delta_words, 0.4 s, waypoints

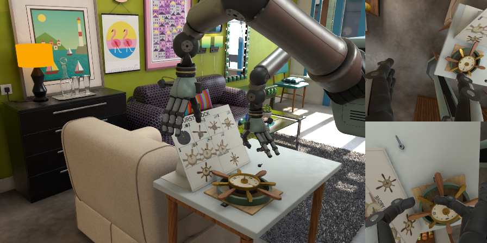R 306 508 1263, 3 100 -4, 57 -5 -82, 35, tips 0 -30 128, 23 102 129, 0 22 131, -23 103 129. L 10 290 933, 0 100 0, 56 0 83, 126, tips 0 76 145, 23 -74 147, 0 -74 147, -23 -74 147. Base. Camera 640, 0 29 96, 100 -1 0

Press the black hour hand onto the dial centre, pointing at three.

R right 19 down 19 away 47 ccw 21 close 13t500509499i500497503m500493497r500496503 L right 0 B500500500
